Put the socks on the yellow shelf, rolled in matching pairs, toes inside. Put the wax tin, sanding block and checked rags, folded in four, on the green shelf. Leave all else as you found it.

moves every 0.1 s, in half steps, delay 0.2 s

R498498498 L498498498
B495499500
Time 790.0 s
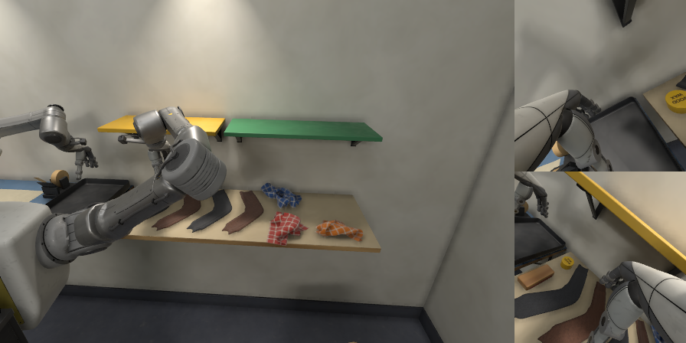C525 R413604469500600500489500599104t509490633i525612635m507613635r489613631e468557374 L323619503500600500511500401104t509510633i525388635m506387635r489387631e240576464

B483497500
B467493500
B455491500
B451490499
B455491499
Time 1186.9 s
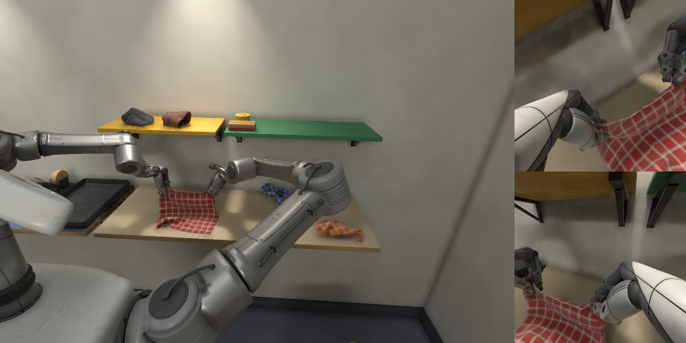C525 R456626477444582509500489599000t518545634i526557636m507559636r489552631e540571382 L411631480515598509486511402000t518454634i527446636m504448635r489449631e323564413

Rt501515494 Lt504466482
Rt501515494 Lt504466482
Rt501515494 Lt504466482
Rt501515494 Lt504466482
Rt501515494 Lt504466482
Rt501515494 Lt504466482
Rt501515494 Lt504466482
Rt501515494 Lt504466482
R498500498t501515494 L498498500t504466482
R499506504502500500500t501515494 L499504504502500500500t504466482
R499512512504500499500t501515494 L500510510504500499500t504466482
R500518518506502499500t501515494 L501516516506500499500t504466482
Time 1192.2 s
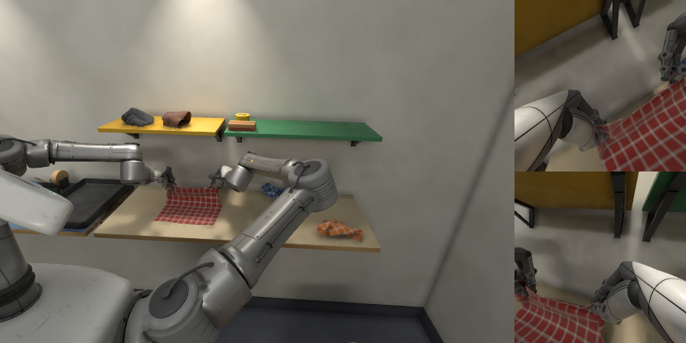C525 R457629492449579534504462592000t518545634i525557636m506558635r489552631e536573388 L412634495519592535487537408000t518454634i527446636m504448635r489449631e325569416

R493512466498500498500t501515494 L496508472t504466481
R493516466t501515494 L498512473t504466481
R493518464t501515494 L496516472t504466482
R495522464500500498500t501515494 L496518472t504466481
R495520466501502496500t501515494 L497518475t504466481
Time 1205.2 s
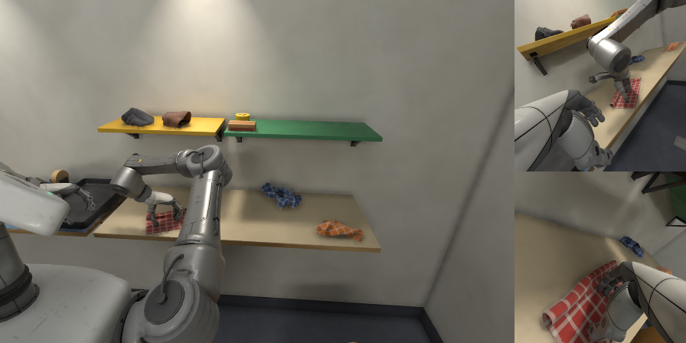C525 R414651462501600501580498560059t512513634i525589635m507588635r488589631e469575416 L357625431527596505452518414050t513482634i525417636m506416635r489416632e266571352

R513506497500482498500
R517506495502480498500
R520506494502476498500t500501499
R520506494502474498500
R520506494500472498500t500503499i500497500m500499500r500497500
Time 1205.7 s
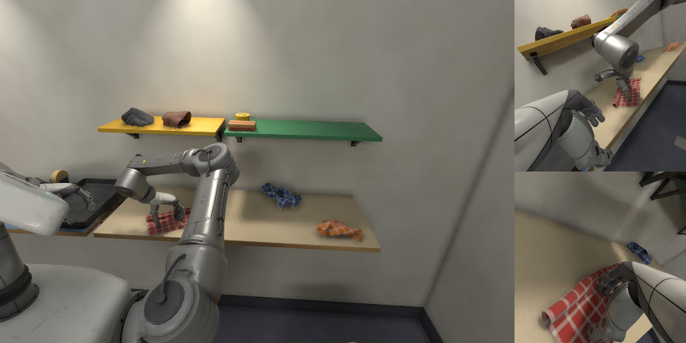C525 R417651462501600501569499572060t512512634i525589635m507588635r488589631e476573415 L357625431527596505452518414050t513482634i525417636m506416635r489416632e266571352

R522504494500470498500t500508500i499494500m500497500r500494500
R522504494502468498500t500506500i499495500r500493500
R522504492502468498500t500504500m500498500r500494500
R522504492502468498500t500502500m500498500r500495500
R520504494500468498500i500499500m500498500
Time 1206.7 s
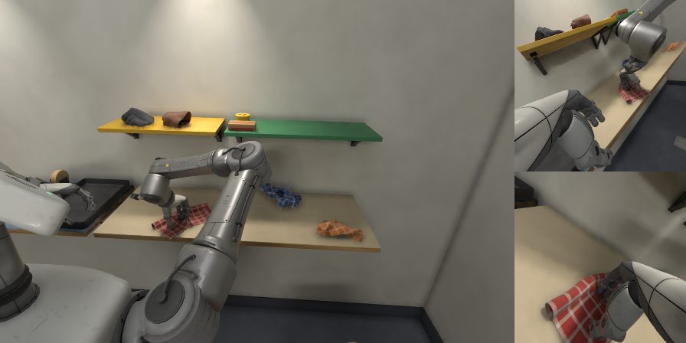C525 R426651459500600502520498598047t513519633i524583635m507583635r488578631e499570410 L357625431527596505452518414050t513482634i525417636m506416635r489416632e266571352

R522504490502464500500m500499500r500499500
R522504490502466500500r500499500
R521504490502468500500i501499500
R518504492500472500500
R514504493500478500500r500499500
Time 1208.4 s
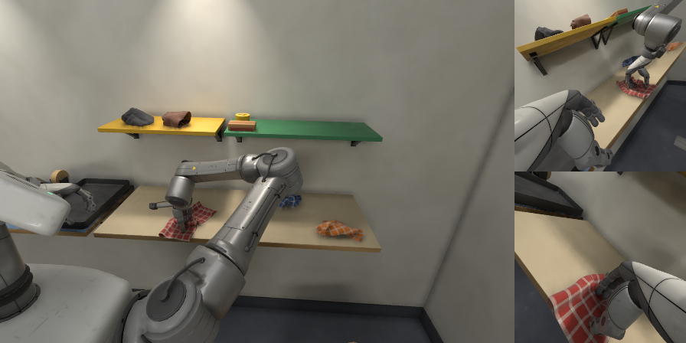C525 R432651453500600502477498597040t514523633i525580635m507580635r488574631e516571402 L357625432527596505452518414050t513482634i525417636m506416635r489416632e266571352

R501478494506506501500
R501480496
Rt500497500i500504500m500504500r500510500
Rt499494500i500508500m500508500r500513500
Rt499493500i500509500m500509500r500513500 L502498498
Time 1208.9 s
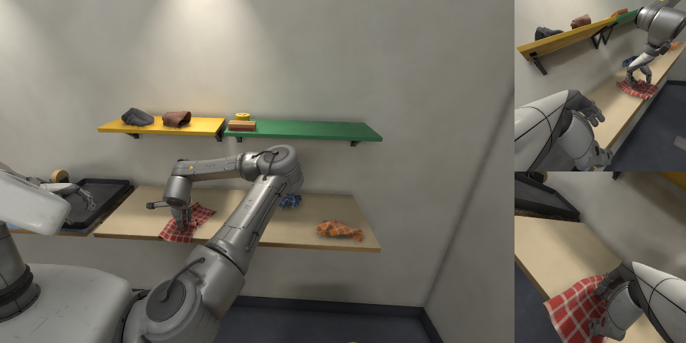C525 R432648452499600505481495598042t514521634i525579635m507579635r488574631e516569401 L357625431527596505452518414050t513482634i525417636m506416635r489416632e266571352

Rr500508500
hold
R503498496
R505498497
hold
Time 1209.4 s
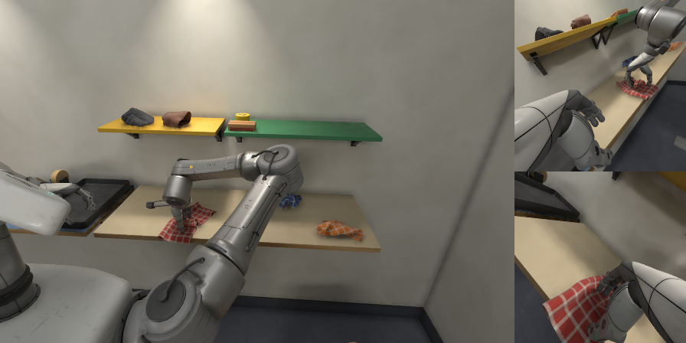C525 R432648452499600505481495598059t513514634i525588635m507589635r488589632e517569401 L357625431527596505452518414050t513482634i525417636m506416635r489416632e266571352

hold
hold
R501498486504508501500t501504500i500496500m500497500r500497500e494492501
R501498476508514502500t501506500i500495500m500495500r500495500e487488501
R499496467512518502500i500495500r500495500
R496496460514522501500t501504500i500495500m500495500r500495500
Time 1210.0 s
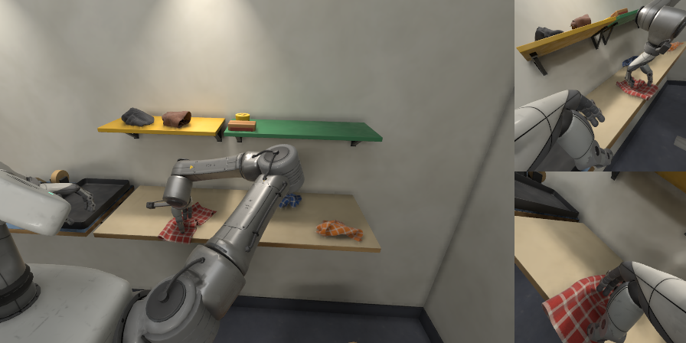C525 R432648450499600507484493599056t513515634i525587635m507587635r488588632e516567401 L357625432527596505452518414050t513482634i525417636m506416635r489416632e266571352

R497496456516522501500t501503500i500496500m500496500r500495500
R497498458518522500500t500503500i500498500m500499500
R497498465519518498500t501514498i499492499m500497500
R498500471519512498500t500501500i500499500m500499500
R500502480519506498500t500505500i500496500m500497500
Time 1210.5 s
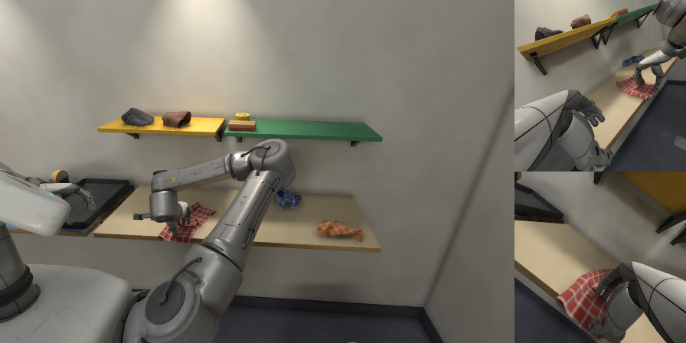C525 R431647441500598521503479598043t514521634i525580635m507582635r488581632e508565404 L357625431527596505452518414050t513482634i525417636m506416635r489416632e266571352

R501506486521502498500t499494501i500503500m500500501
R501510488523500497500i500502500
R500514490525500497500m500501500
R500516490525500497500
R500516490525500497500e448514522
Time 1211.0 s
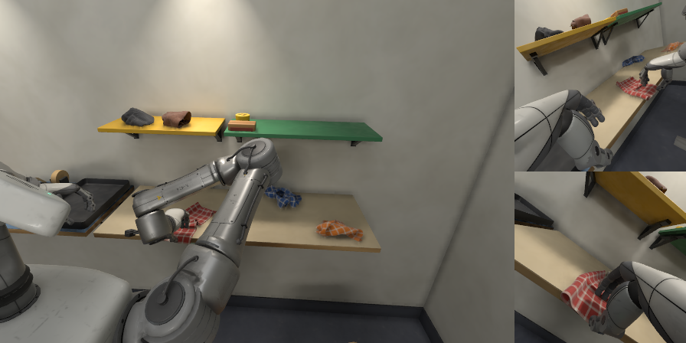C525 R431648438503592540506460591040t514523634i525579635m507580636r488580632e500568409 L357625432527596505452518414050t513482634i525417636m506416635r489416632e266571352

R500514492521500498500e447502517
R501508494515500499500e459500510
Re479500504
R503500496
hold
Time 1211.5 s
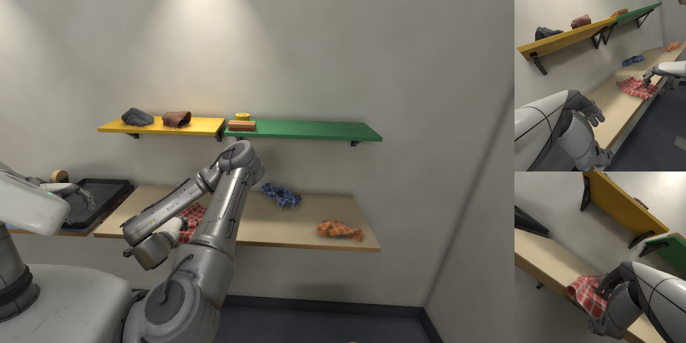C525 R431652437504583556506444583041t514522634i525579635m507580635r488580632e490570412 L357625431527596505452518414050t513482634i525417636m506416635r489416632e266571352

hold
R496502499504500501500e485502503
R492506498506500499500e470502506
R490510498506500499500e461502508
R490510500506500499500e460502508
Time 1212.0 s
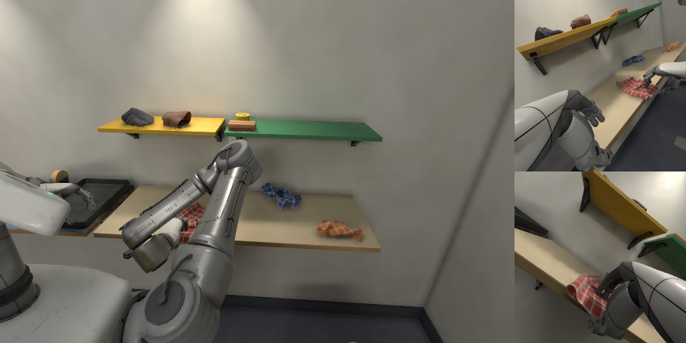C525 R431652437504582557506443582041t514522634i525579635m507580635r488580632e487570413 L357625431527596505452518414050t513482634i525417636m506416635r489416632e266571352

R490508500506500499500e462500506
R494506501e469498502
R499502506502500500500e478490497
R502500511e487486495
R503498517e491484494
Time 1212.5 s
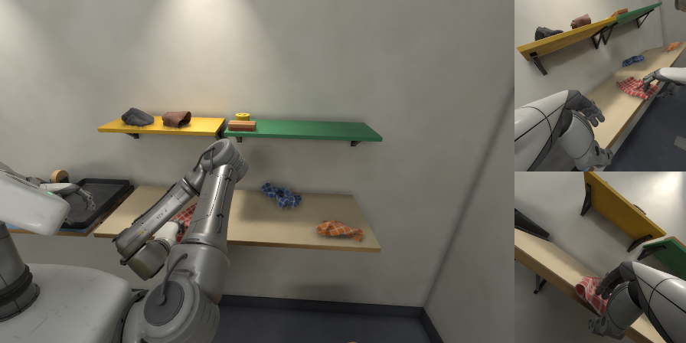C525 R428654438504579561505439579041t514522634i525579635m507580635r488580632e478569414 L357625432527596505452518414050t513482634i525417636m506416635r489416632e266571352

R503498523e493482492
R504498521e491482494
R503498515e491486494
R503498507e493492496
hold
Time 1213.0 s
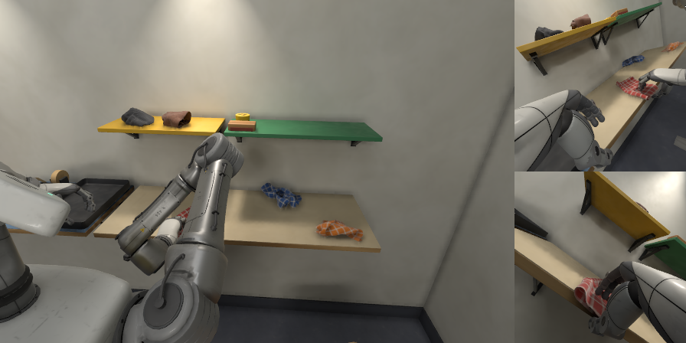C525 R428655443504579561505439579041t514522634i525579635m507580635r488580632e475564412 L357625432527596505452518414050t513482634i525417636m506416635r489416632e266571352

hold
R502498498
Rt500501500i500499500m500499500r500498500
R502496500494500501500t501505500i500496500m500495500r500494500
R502494498487500501500t501508500i500492500m500492500r500491500
R500492498484500501500t500499500i500490500m500489500r500494500
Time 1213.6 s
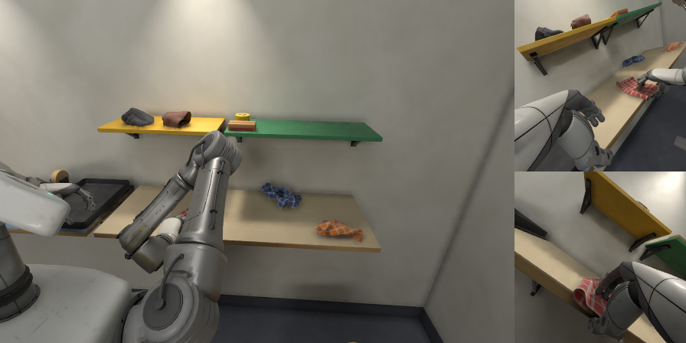C525 R428655444504579561505439579041t514522634i525579635m507580635r488580632e475564412 L357625432527596505452518414050t513482634i525417636m506416635r489416632e266571352

R500490498484500501500t500505499i500499500m500499500r500496500
R500490500483500503500t501509498i500498499m500500499r500496500
R502492498483500503500t501511498i500499499m500501499
R502494498483500503500t500507499
R502492498484500501500t500505499i500499500m500499500
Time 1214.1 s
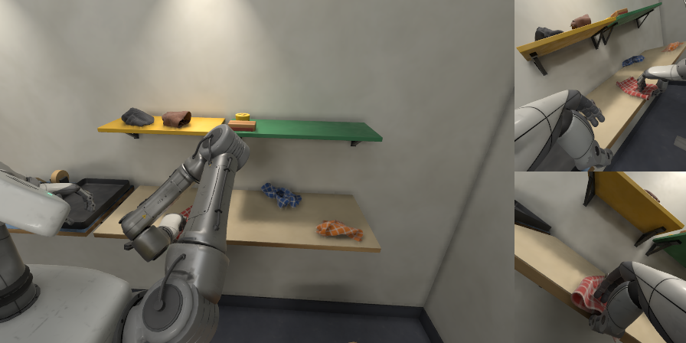C525 R428653444503588548506452588027t515529633i525572635m507573635r488570632e483557408 L357625432527596505452518414050t513482634i525417636m506416635r489416632e266571352

R502492500484500501500t500504499
R502492498483500503500
R502494498489500502500t500503500r500499500
Rt500502500i500499500m500499500
R500498498t499502500
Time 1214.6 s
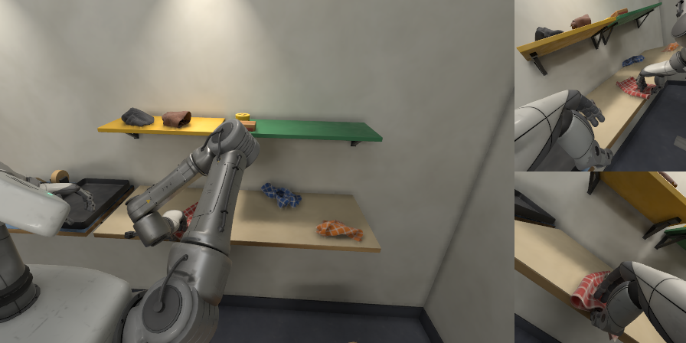C525 R428652443502594534507466594021t516533632i525570634m507572634r488569632e488554405 L357625432527596505452518414050t513482634i525417636m506416635r489416632e266571352

Rt500502500r500499500
Rt500502500i500499500m500499500
Rt500502500r500499500
Rt500503499i500498500m500499500r500499500
R502498498498500500500t500503499m500499500r500499500
R502498500t500503499m500499500r500499500
R502496500496500501500t500502500m500499500
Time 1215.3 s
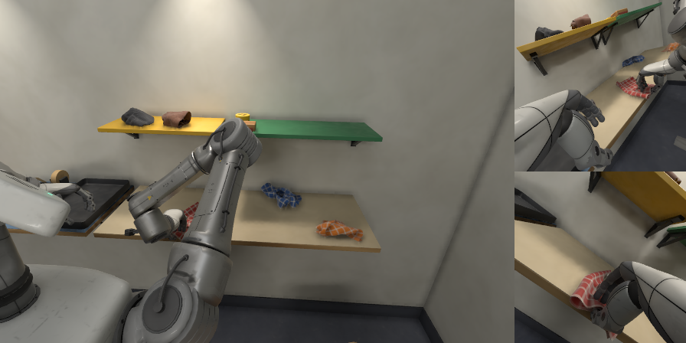C525 R428652443503594533506467594017t516535633i525567634m506570634r489566632e488553405 L357625431527596505452518414050t513482634i525417636m506416635r489416632e266571352

R502496500496500501500t500502500m500499500r500499500
R502496500496500501500t500503500i500499500
R502498500496500501500t500504499i500498500m500498500r500499500
R502498500496500501500t500505499i500497500r500499500
R502496500496500501500t500506499i499497500m500497500r500499500
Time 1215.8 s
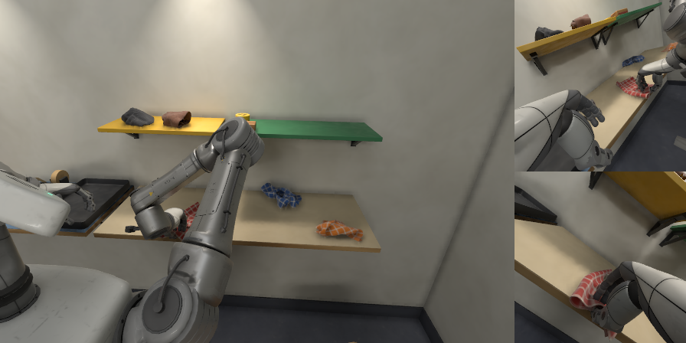C525 R428651443502596529507471595014t517538633i525566634m506568634r489565632e490553404 L357625431527596505452518414050t513482634i525417636m506416635r489416632e266571352

R502496500496500501500t500506499i499496499r500498500
R500496500496500501500t500508498i499496499m500497500r500498500
R500496500496500499500t500510497i500495498m500497499r500497500
R502496500496500499500t500510497m500497499
Rt499503499i500499500m500498500r500498500
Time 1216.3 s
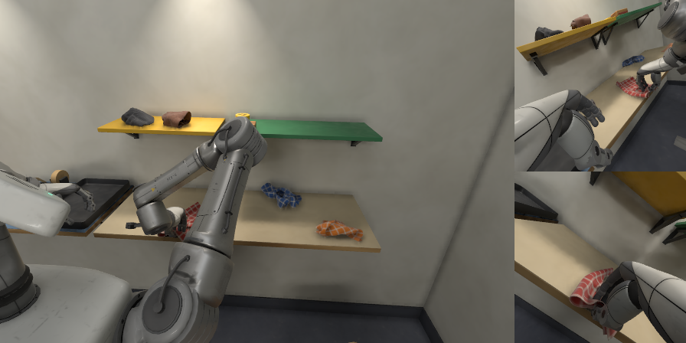C525 R428651443502597525507475597003t518543632i524561633m506564634r489563632e491552404 L357625431527596505452518414050t513482634i525417636m506416635r489416632e266571352

Rt499503499i500498500
Rt499504499m500498500r500499500
Rt500506498i500496499r500499500
Rt500507497i499495498m500497499r500498500
Rt500509497i499494498
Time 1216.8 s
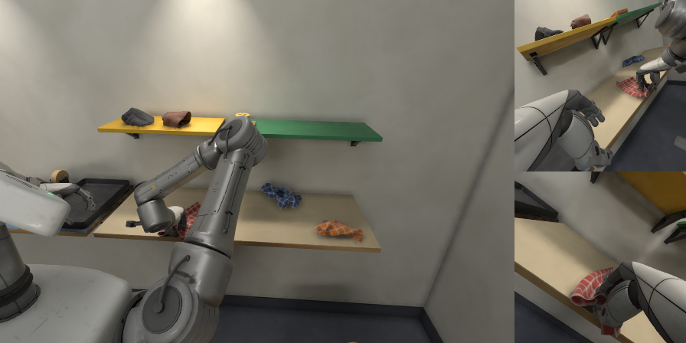C525 R428651443502597524507476597000t518546631i524560634m506562634r489560632e492552403 L357625431527596505452518414050t513482634i525417636m506416635r489416632e266571352

Rt500509497m500497499
Rt500511496i499493498
Rt500512495i499491497m500497499r500499500
Rt501513495m500496499
Rt501514494i499490496
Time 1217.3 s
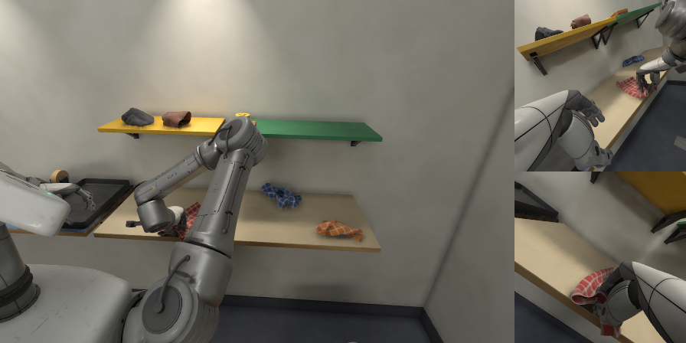C525 R428651443502597524507476597000t518546632i524560634m507560634r489559632e492552403 L357625432527596505452518414050t513482634i525417636m506416635r489416632e266571352

Rt501516493i498489496m499495498r500499500
Rt501517493
Rt501518492i498488496
Rt501519492i498487495m500495498
Rt502520491i498486495m500494498r500499500
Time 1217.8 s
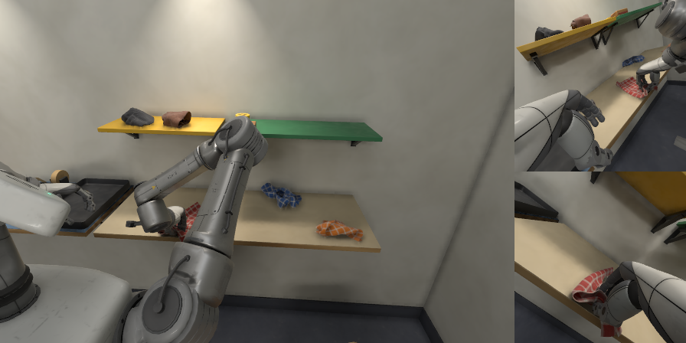C525 R428651443502597524507476597000t518547632i524560635m506559634r489557632e492552403 L357625432527596505452518414050t513482634i525417636m506416635r489416632e266571352

Rt502521490i497485494
Rt502522489i497484493m500493497r500498500
R502490500t502524489i497483493m500492497 L503496496
R503478505t502525488 L503492496500498498500
R505464507t503526487i497482492m500492496 L505486497498496498500
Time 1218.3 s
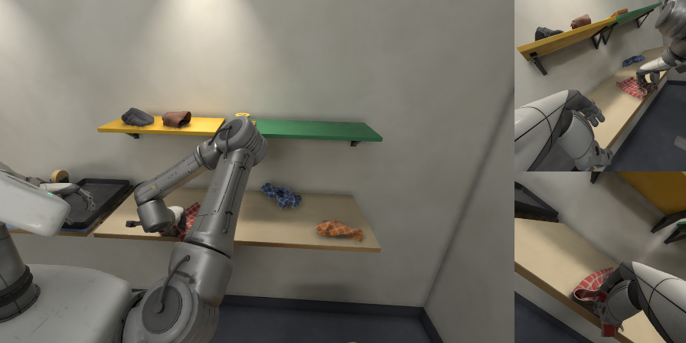C525 R428650444502597524507476597000t518547632i524560635m506558634r489556632e492551403 L357625431527596505452518414050t513482634i525417636m506416635r489416632e266571352

R506452509t503527486i497480492m499491496r500499500 L505484497498496498500
R510444512t503528485i497480491 L507482497499496496500
R509438514t503528485 L507480497499494496500
R509436514t503528485i490484493m500490495r500499500e521468470 L507478497499494496500
R510436512t503528485e519470469 L509478498499494494500
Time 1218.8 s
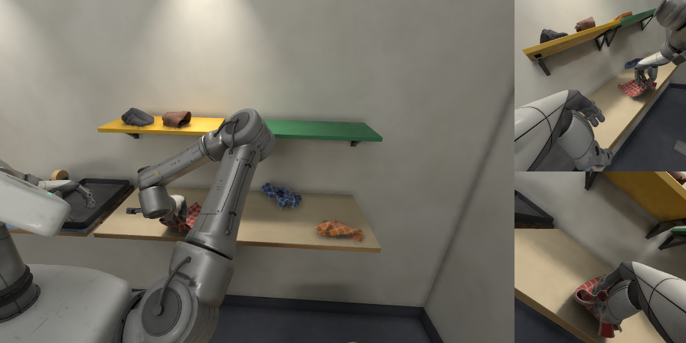C525 R430638447502597524507476597000t519549632i531556634m506558635r489554632e497545397 L358621431530595505456518412050t513482634i525417636m506416635r489416632e266571351

R512440509t503527485i492483492e522476472 L511478498499494494500
R513444507t503527485i497477489r500499500e524480474 L513478497499494494500
R517444506t503527486i498476489e524482472 L519476498499494494500
R524444503502502500500t503527486 L525474499499494494500
R530442502t503527485m499490495 L531472498500496492500
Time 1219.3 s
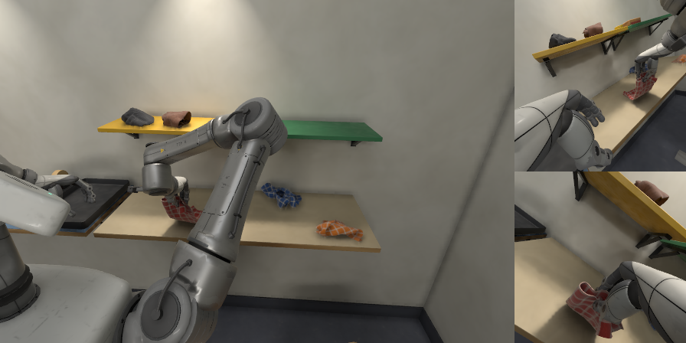C525 R432624450502597524507476597000t519550631i528560636m507558635r489553632e502539390 L361616431534594506462519410050t513482634i525417636m506416635r489416632e266570351

R534440503504502501500t503526485 L535470499498496491500
R538442502504502501500t503526485 L539470500498494491500
R541444500504502499500t503526485 L543470501500494492500e517478528
R543446501502504498500t503526486 L545470501500494490500
R545446499504504499500t503526486 L545470501498494489500
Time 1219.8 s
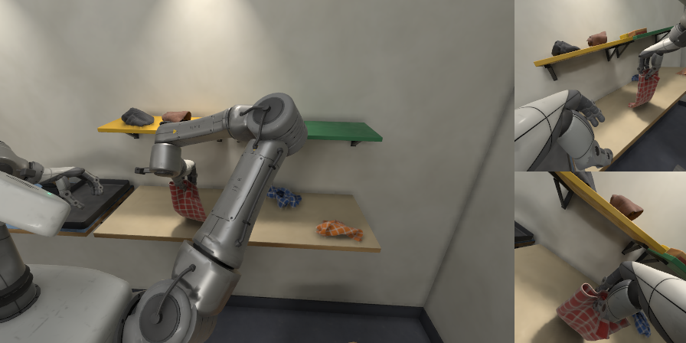C525 R442607451502596527508473596000t519551631i527560636m506557634r489553632e513535379 L371608432542591506468521407050t513482634i525417636m506416635r489416632e269566357

R547450498t503526486 L545474501498494491500
R547454498504502501500t503526486e535498462 L545476501500496492500
R548458496504504501500t503526485 L543478501500496492500
R546462495504504499500t503526485 L539478500500496492500
R546466493t503526485 L537482500500494492500
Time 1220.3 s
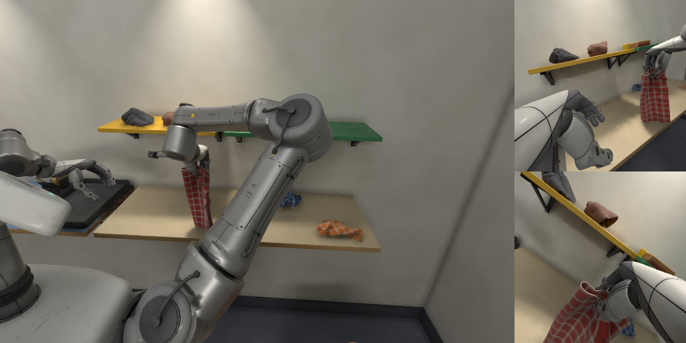C525 R454595451503595530511470595000t519551632i527560636m506557634r489553632e523534369 L382601433549587507475522406050t513482634i525417636m506416635r489416632e274561365

R551470492502502498500t503526486 L537484500500494492500
R555472491504504499500t503526486 L539486498499496494500
R559472490504504499500t503526486 L539484498499496494500
R562472487504502499500t503526485 L539486498500496492500
R566472485504502499500t503526485e540518455 L541486498500496492500
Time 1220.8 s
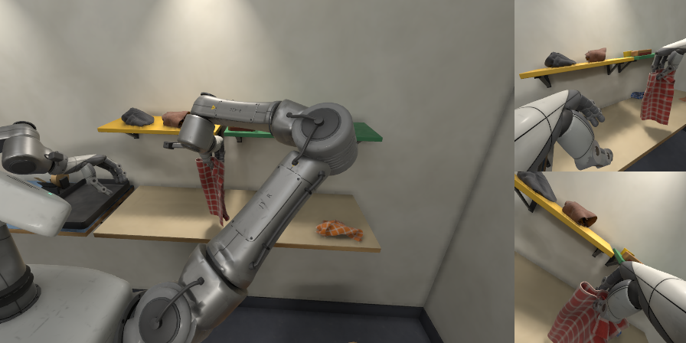C525 R468587450505594533513467593000t519551632i527561636m506557634r489553632e533537359 L392597433554583509480523405050t513482634i525417636m506416635r489416632e280557372

R568474486504504499500t503526485 L541486498501496494500
R568474486504504499500t503526486 L539486500501494494500e532478525
R566476485504504499500t503526486 L539488500500494492500e532480525
R566476485504504499500t503526486 L537488498500496492500e530484525
R564478485504504499500t503527485 L535490499499496494500
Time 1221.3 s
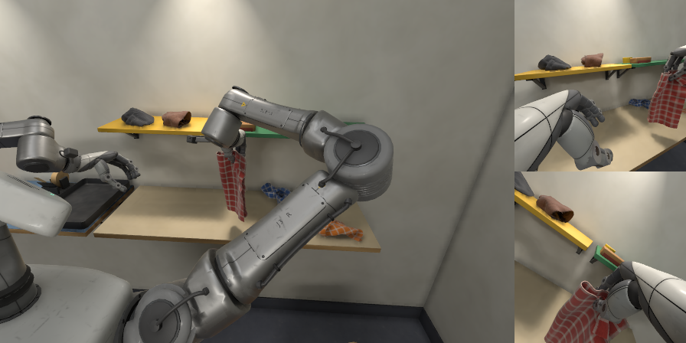C525 R486580447506593536516463592000t519551632i527560636m506557634r489553632e544543347 L403594434560580511486524404050t513482634i525417636m506416635r489416632e287552378

R562480487504502499500t503527485 L533490499501496494500
R558480486504502499500t503527485 L531490498501496494500
R554482487504504499500t503527485 L529490498501496494500
R548484488t503527485 L525492499
R543486489502502498500t503527485 L521492498501498496500
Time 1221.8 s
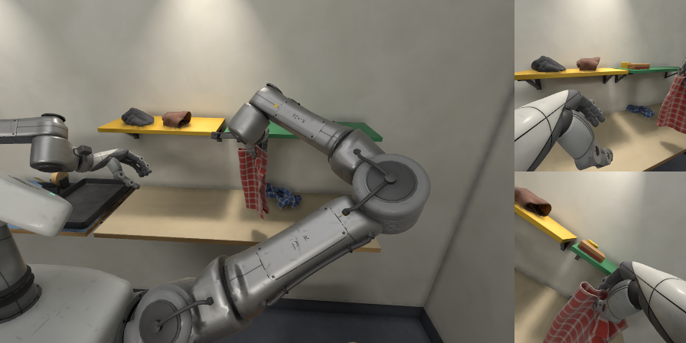C525 R502575444508591540518459590000t519551632i527560636m506557634r489553632e552552337 L413591434563576513491524403050t513482634i525417636m506416635r489416632e294549384

R535488491502502498500t503527485 L517494497499498496500
R526490493t503527485 L515494497
R515492495t503527485 L508496500500498498500
R507496495t503527485
Rt503527485
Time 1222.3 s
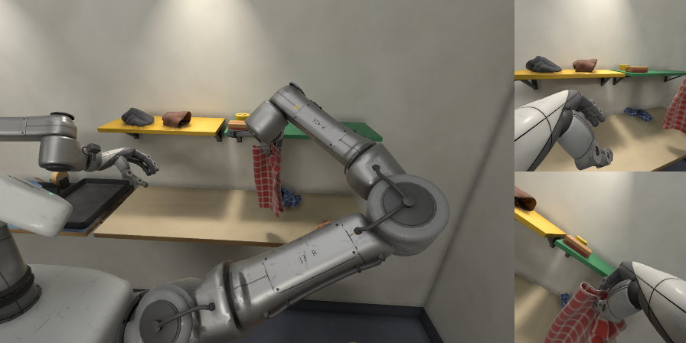C525 R511573442509591541519458589000t519551632i527560636m506557634r489553632e555556332 L418590435565575514493524403050t513482634i525417636m506416635r489416632e298548387

Rt503527485
Rt503527485
Rt503527485
R496496499t503527485
R494496499t503527485 L495500497
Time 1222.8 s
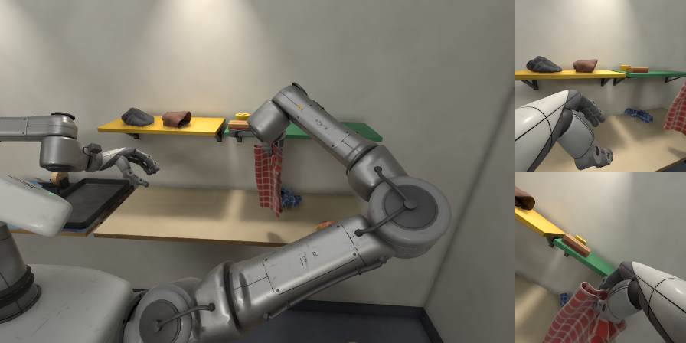C525 R512573442509591541519458589000t519551632i527560636m506557634r489553632e555557332 L418590435565574514493524403050t513482634i525417636m506416635r489416632e298548387

Rt503527485
Rt503527485
Rt503527485
Rt503527485
Rt503527485
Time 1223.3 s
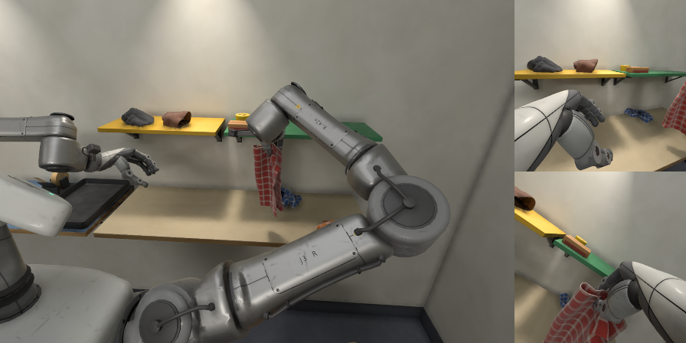C525 R511572442509591541519458589000t519551632i527560636m506557634r489553632e555556332 L417590434565574514493524403050t513482634i525417636m506416635r489416632e298548387

R496496497t503527485
R496490497t503527485e496488499 L498492498e500492498
R496480497t503527485e496478499 L498480498e500480498
R498470498t503527485e500468502 L496470497e500472502
R498460498t503527485e499460504 L496462497e499464504
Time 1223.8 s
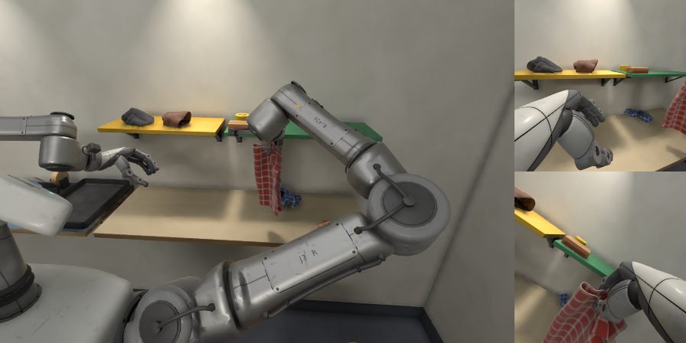C525 R511571442509591541519458589000t519551632i527560636m506557634r489553632e555554332 L417588435565574514493524403050t513482634i525417636m506416635r489416632e298546387

R498452498t503527485e499454504 L498452498e500458502
R496444497t503527485e497452504 L498444498e500454498
R496448497t503527485e497454504 L498448498e500456500
R498454498t503527485e499456504 L498456498e500460502
R498456498t503527485e500456502 L498458498e500460502
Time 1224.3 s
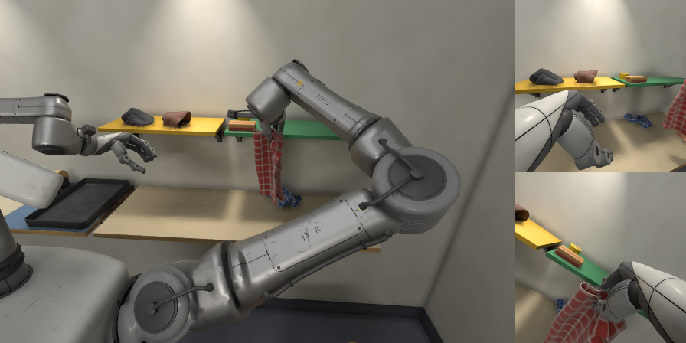C525 R511558442509591541519458589000t519551632i527560636m506557634r489553632e555543332 L417576434565574514493524403050t513482634i525417636m506416635r489416632e298535386

R498454498t503527485e500456502 L498458498e500460502
R498456498t503527485e500458502 L498458498e500460502
R498458498t503527485e499458504 L498458498e500460502
R498458498t503527485e499458504 L498458498e500462502
R496456497t503527485e499458504 L498458498e500462502
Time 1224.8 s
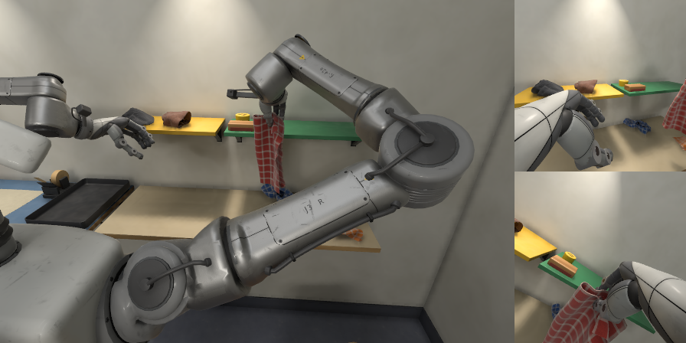C525 R511547442509591541519458589000t519551632i527560636m506557634r489553632e555532332 L417565434565574514493524403050t513482634i525417636m506416635r489416632e298524386

R496458497t503527485e500458502 L496460497e500462502
R498458498t503527485e500456502 L496458497e500460502
R498456498t503527485e500456502 L498456498e500458502
R496456497t503527485e499456504 L498456498e502460502
R496458497t503527485e499458504 L498458498e500460502
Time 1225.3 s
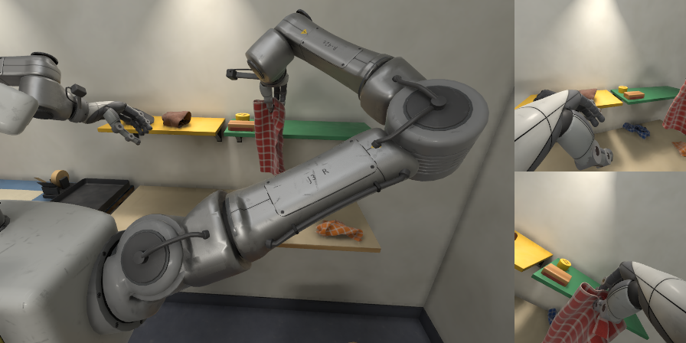C525 R511537442509591541519458589000t519551632i527560636m506557634r489553632e555523332 L417555434565574514493524403050t513482634i525417636m506416635r489416632e298515386

R498458498t503527485e500458502 L498460498e500462502
R498460498t503527485e500458502 L498462498e500462502
R498460498t503527485e500458502 L496462497e500462502
R496464497t503527485e500458502 L496464497e499462504
R496474497t503527485e502466502 L498474498e501470506
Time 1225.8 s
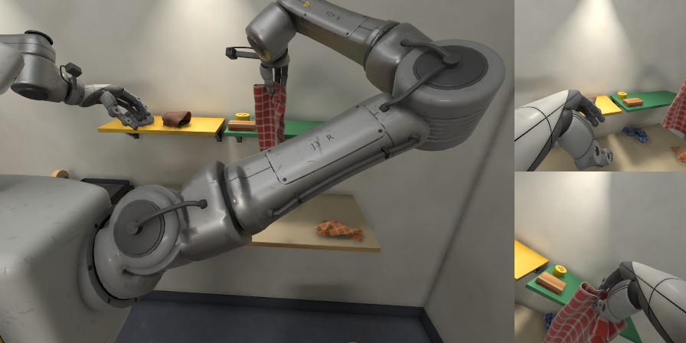C525 R511526442509591541519458589000t519551632i527560636m506557634r489553632e555510332 L417543435565574514493524403050t513482634i525417636m506416635r489416632e298502386

R498486498t503527485e500480502 L498486498e501484504
R498494498t503527485e500494502
Rt503527485
Rt503527485
Rt503527485
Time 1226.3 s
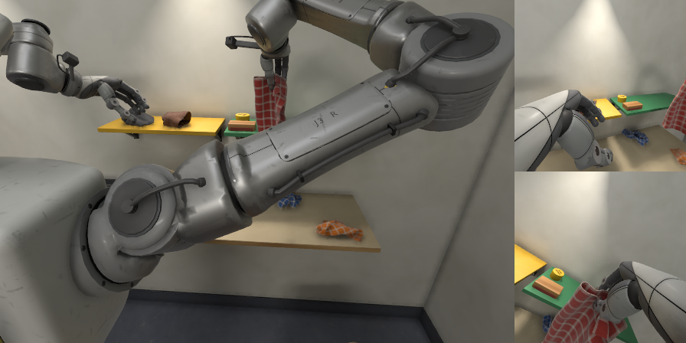C525 R511523442509591541519458589000t519551632i527560636m506557634r489553632e555506332 L417540435565574514493524403050t513482634i525417636m506416635r489416632e298498387

Rt503527485
Rt503527485
Rt503527485
Rt503527485
Rt503527485
Rt503527485
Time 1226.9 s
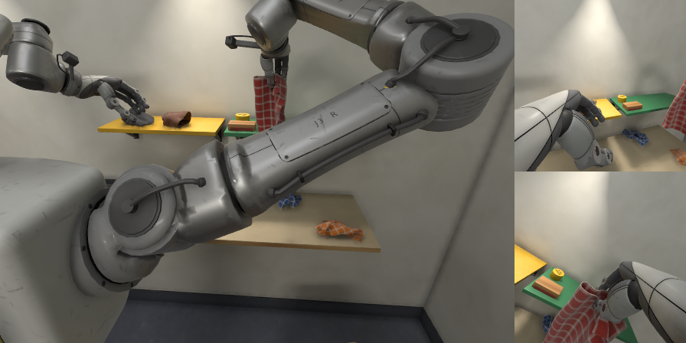C525 R511522442509591541519458589000t519551632i527560636m506557634r489553632e555506332 L417540435565574514493524403050t513482634i525417636m506416635r489416632e298498387

R499498504502500500500t503527485
R501502513t503527485
R504506521502500498500t503527485
R506508528t503527485
R507508534502502498500t503527485
R508508539504500499500t503527485
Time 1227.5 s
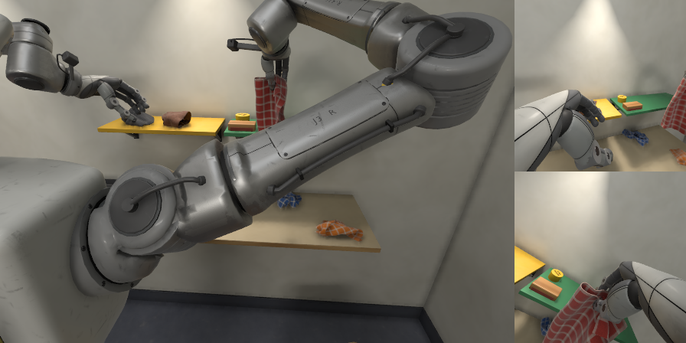C525 R512524446509590542518457588000t519551632i527560636m506557634r489553632e555505333 L417540434565574514493524403050t513482634i525417636m506416635r489416632e298498387

R508508540504500499500t503527485
R509510543t503527485
R509510543504500501500t503527485
R509510543t503527485
R507510542t503527485e485486532
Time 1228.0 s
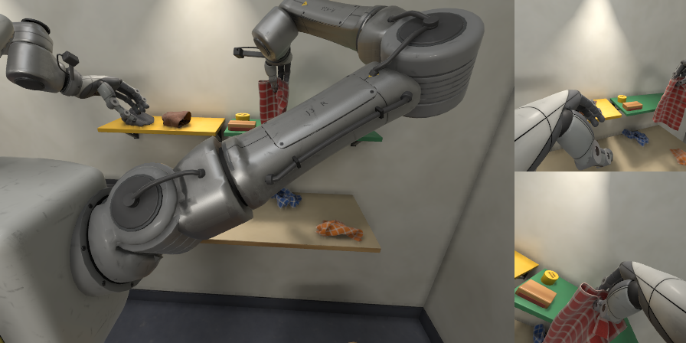C525 R515527458510590544519455588000t519551632i527560636m506557634r489553632e553503339 L417540434565574514493524403050t513482634i525417636m506416635r489416632e298498387

R508508540t503527485
R508506540t503527485
R508508540t503527485
R508508540t503527485
R510508541500502500500t503527485
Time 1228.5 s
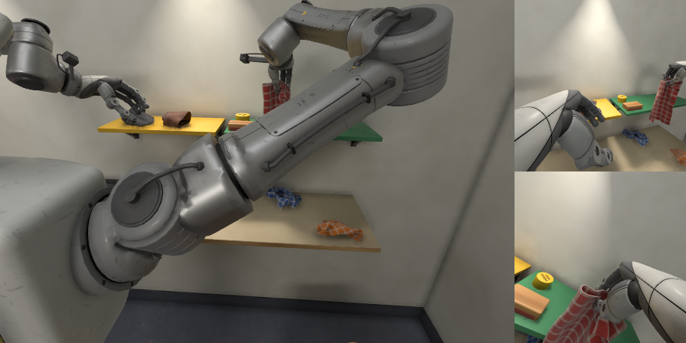C525 R518530471509589544519455587000t519551632i527560636m506557634r489553632e549501349 L417540434565574514493524403050t513482634i525417636m506416635r489416632e298497387

R507508542t503527485
R505508542498500500500t503527485
R506510540t503527485
R508514539t503527485
R508516539t503527485
